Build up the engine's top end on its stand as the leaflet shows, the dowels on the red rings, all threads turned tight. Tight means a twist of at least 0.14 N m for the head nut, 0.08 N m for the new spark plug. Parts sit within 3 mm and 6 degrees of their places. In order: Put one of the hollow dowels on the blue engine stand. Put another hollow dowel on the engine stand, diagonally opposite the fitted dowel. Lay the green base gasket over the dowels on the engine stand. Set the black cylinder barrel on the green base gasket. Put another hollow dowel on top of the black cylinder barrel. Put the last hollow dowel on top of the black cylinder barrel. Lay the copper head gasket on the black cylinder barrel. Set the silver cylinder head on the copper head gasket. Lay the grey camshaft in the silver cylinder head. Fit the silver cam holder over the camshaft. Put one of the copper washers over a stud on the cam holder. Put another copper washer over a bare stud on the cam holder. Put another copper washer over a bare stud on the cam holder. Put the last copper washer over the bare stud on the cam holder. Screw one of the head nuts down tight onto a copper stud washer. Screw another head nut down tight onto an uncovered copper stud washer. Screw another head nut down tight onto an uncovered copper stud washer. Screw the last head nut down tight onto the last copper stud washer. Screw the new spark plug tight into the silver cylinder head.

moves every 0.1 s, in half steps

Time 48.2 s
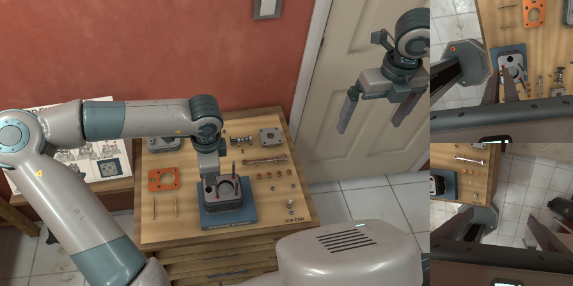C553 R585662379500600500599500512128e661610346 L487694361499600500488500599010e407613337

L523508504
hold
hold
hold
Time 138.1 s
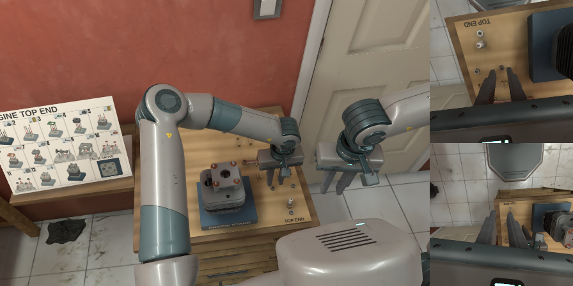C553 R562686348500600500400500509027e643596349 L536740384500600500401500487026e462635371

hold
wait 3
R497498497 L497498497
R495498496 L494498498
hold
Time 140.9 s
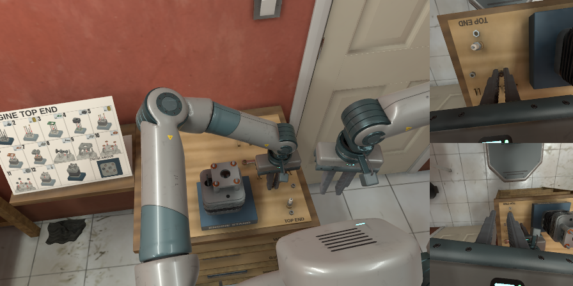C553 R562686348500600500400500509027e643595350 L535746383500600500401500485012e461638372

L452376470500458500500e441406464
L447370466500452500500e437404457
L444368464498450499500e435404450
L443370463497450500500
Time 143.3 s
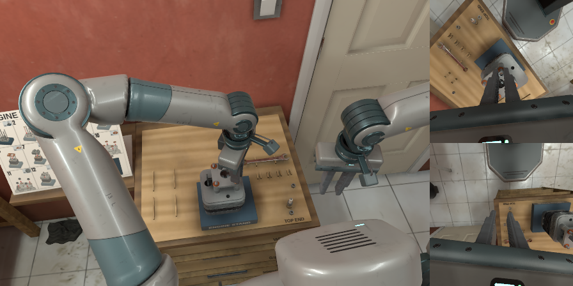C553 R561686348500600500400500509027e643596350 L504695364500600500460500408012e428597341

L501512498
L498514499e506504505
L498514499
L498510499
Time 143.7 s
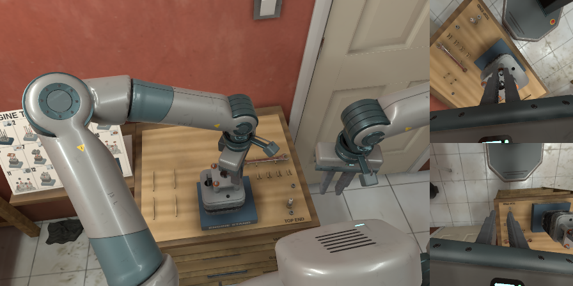C553 R561686348500600500400500509027e643596350 L504698364500600500460500408012e429598341

hold
hold
hold
L498500499500544500500
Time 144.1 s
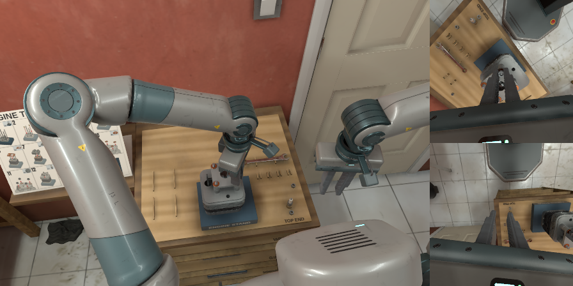C553 R561686348500600500400500509027e643596350 L504698364500600500460500408012e429598342

L498500499500590500500
L498500499500628500500
L498500499500644500500e476556529
L498500499500650500500
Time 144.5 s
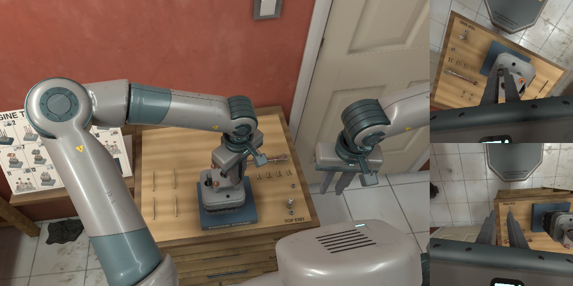C553 R561686348500600500400500509027e643596350 L504698364500600500419500442012e426604345

L498500499500652500500
L500500497500654500500
L500500497500654500500e485554524
L500500497500654500500
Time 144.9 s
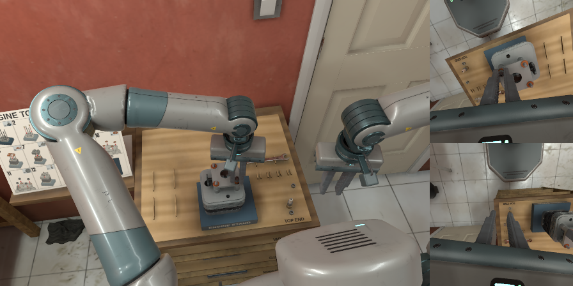C553 R561686348500600500400500509027e643596350 L504698364500600500402500519012e423613349

L500500497500652500500
L500500497500652500500e488552521
L500500497500652500500
L500500497500654500500
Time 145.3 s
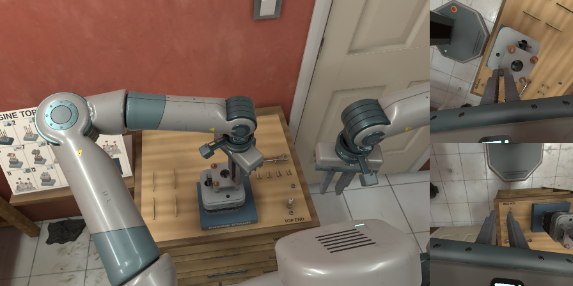C553 R561686348500600500400500509027e643596350 L504698364500600500446500584012e421620352

L500500497500654500500e493548518
L500500497500654500500
L500500497500652500500
L500500497500652500500e497544516
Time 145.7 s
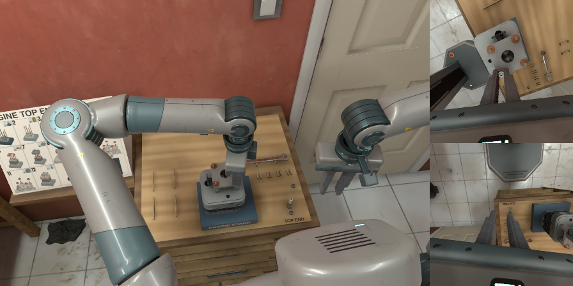C553 R561686348500600500400500509027e643596350 L504699364500600500524500597012e420627354

L500500497500652500500
L500500497500654500500
R500500497 L500500497500654500500e501544514
L500500497500654500500
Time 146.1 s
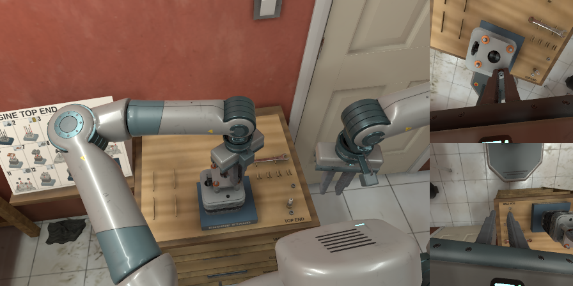C553 R561686348500600500400500509027e643596350 L504699364500600500587500550012e420634357

L500500497500654500500
L500500497500654500500e503542513
L500500497500652500500
L500500497500652500500
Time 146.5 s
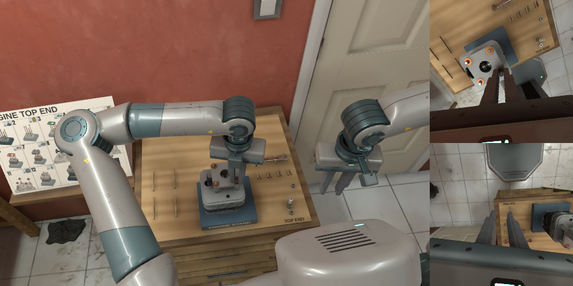C553 R561686348500600500400500509027e643596350 L504699364500600500598500481012e420640359

L498500499500646500500e504540511
L498500499500608500500
L498500499500564500500
hold
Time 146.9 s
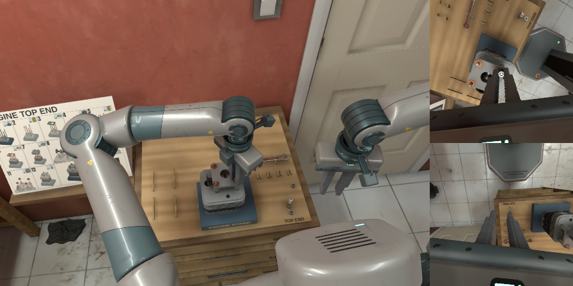C553 R561686348500600500400500509027e643596350 L504699364500600500560500420012e421645360

hold
hold
hold
L500500497500500500510
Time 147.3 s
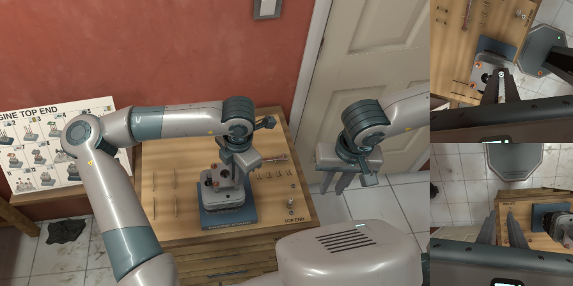C553 R561686348500600500400500509027e643596350 L504699364500600500557500418012e421645360

L500500497500500500508
hold
L500498497
L500498497500494500500
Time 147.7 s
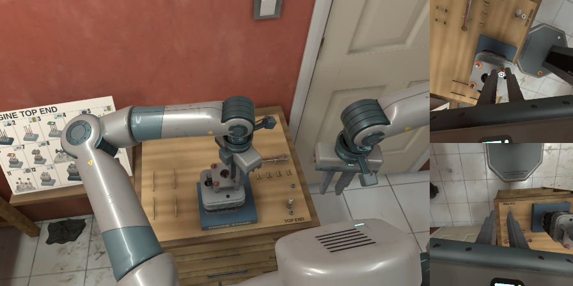C553 R561686348500600500400500509027e643596350 L504699364500600500557500418020e421645360

L500496497500456500500
L498498499500412500500e498478493
L498498499502376501500
L500498497500358500500
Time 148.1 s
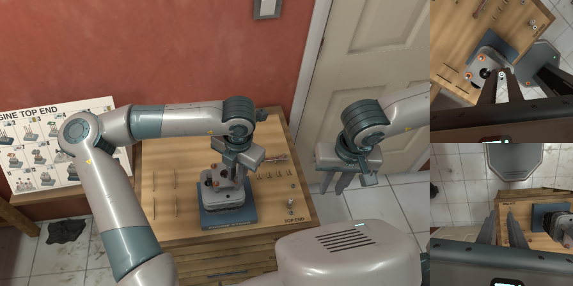C553 R561686348500600500400500509027e643596350 L504699364500600500586500449020e420643359

L500498497500352500500e495462488
L500498497500348500500
L498498499500348500500
L500498497500348500500e497460487
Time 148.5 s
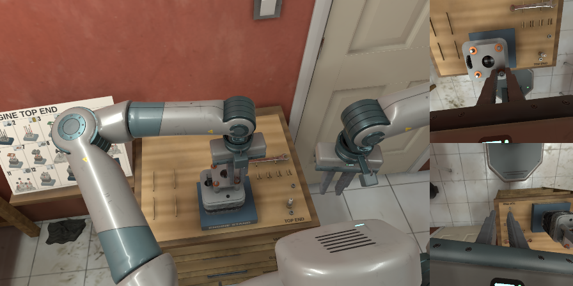C553 R561686348500600500400500509027e643596350 L504699364500600500596500526020e420637358

L500498497500348500500
L500498497500348500500
L500498497500348500500e502460486
L500498497500348500500
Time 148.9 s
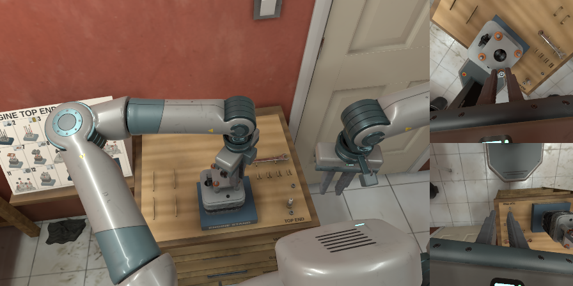C553 R561686348500600500400500509027e643595350 L504699364500600499548501588020e420630356

L498498499502348501500
L500498497503348500500e501456483
L500498497500348500500
L500498497501348498500
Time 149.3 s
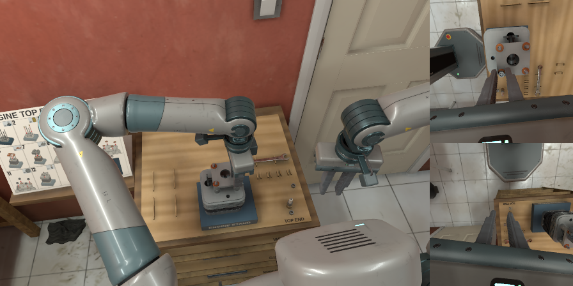C553 R561686348500600500400500509027e643596350 L504699364500600500470500595020e420623353

L501496498500348500500e507454482
L500498500500348500500
L498498499500348500500
L500498497500348500500e512450479
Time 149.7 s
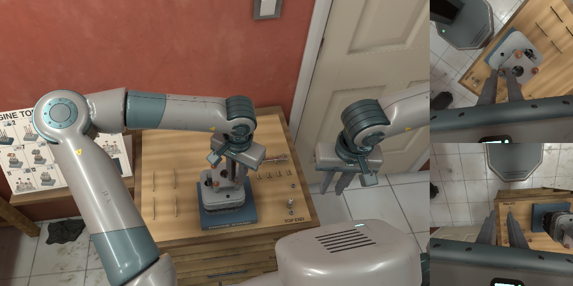C553 R561686348500600500400500509027e643596350 L504699364500600499410500544020e422617350

L500498497502348501500
L500496497502348501500
L500498497502348501500
L498498499500348500500e521448475
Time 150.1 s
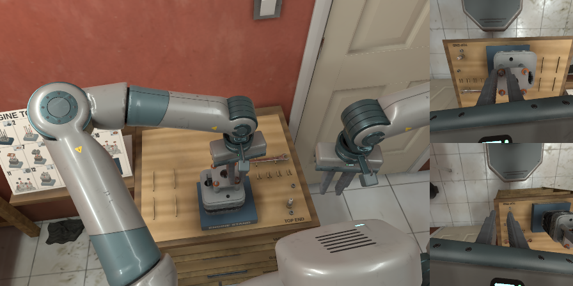C553 R561686348500600500400500509027e643596350 L504699364500600500406500466020e424608347

L498498499500348500500
L498498499500354500500
L500498497500392500500
L500498497500436500500
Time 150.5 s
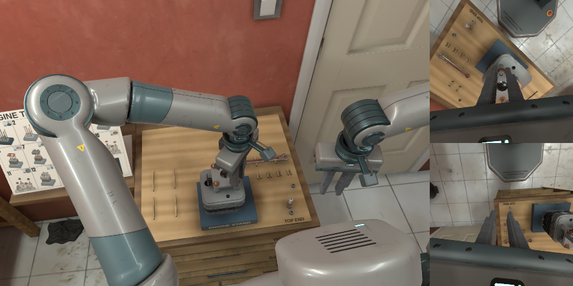C553 R561686348500600500400500509027e643596350 L504699364500600499450500413020e428600343

hold
L498498499500490500480
hold
L500498497
hold
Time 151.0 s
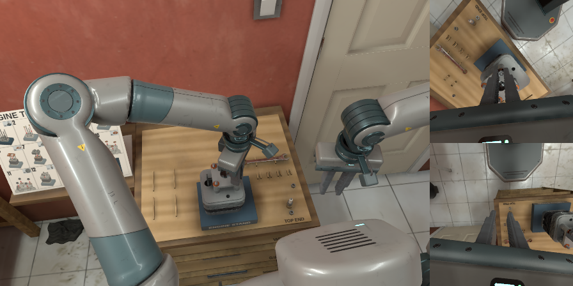C553 R561686348500600500400500509027e643596350 L504699364500600499457499410012e428599342

L500498497502508501500
L500498497500546500500
L500498497500588500500
L500498497500624500500e477548525
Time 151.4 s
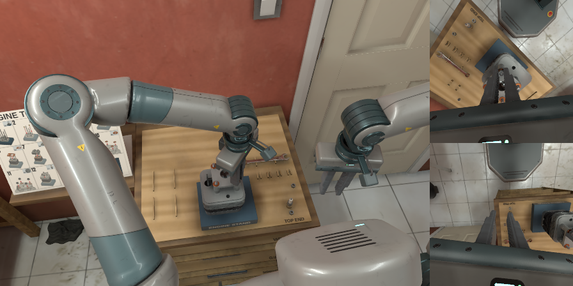C553 R561686348500600500400500509027e643596350 L504699364500600500442500419012e427601343

L500498497501642498500
L500498497500648500500
L500498497500650500500e479554525
L500498497500652500500
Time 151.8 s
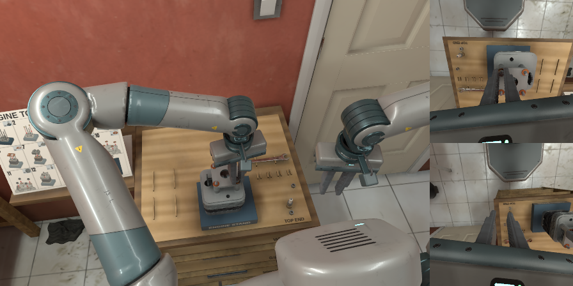C553 R561686348500600500400500509027e643596350 L504699364500600500404500471012e424609347

L500498497500652500500
L500498497500652500500
L500498497500652500500e485552521
L500498497498652499500
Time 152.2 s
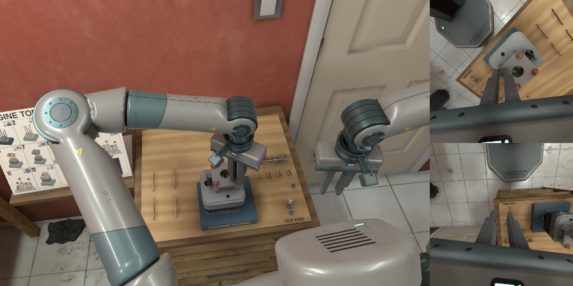C553 R561686348500600500400500509027e643596350 L504699364500600500413500549012e422617351

L498498496500652500500e490546518
L498498496500652500500
L498498496500652500500
L498498499500652500500e494548516
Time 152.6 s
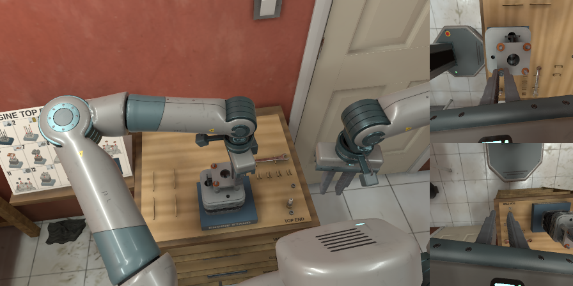C553 R562686348500600500400500509027e643595350 L504699364500600500485500599012e420624354

L498498499500652500500
L498498499500652500500
L498498499500652500500e497542513
L498498499499652502500
